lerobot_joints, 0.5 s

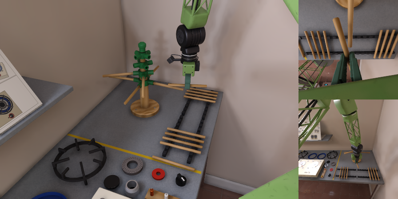R joints 5 48 118 -2 14 -59, 756 -59 170, -1 -1 -100, 83 -55 0, 10. Torso joints 871. Base. Camera 24 465 688, 76 -35 -54, -43 -90 -3
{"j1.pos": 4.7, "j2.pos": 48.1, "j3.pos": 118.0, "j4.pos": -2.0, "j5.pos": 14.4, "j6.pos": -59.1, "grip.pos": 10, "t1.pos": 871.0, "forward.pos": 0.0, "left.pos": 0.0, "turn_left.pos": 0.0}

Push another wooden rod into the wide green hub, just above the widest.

{"j1.pos": 3.2, "j2.pos": 49.7, "j3.pos": 104.5, "j4.pos": -3.1, "j5.pos": 26.0, "j6.pos": -65.4, "grip.pos": 0, "t1.pos": 871.0, "forward.pos": 0.0, "left.pos": -0.1, "turn_left.pos": 0.0}
